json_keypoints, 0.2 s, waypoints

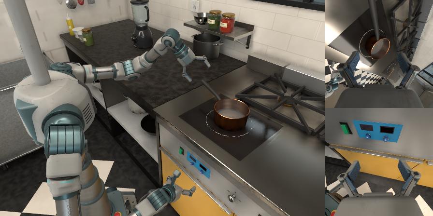R 438 -233 765, 77 44 -46, 50 -87 1, 96. L 642 38 1153, 57 -27 -78, 76 -20 62, 96. Base. Camera 147 -785 1654, 27 76 -59, 93 -37 -4
{"right": {"points": [345.6, -285.6, 820.0, 409.1, -182.7, 763.9, 467.1, -283.2, 765.2]}, "left": {"points": [573.9, 70.3, 1246.4, 686.0, 26.9, 1188.8, 597.9, 50.0, 1116.9]}, "base": [0.0, 0.0, 0.000]}

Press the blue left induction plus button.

{"done": true}
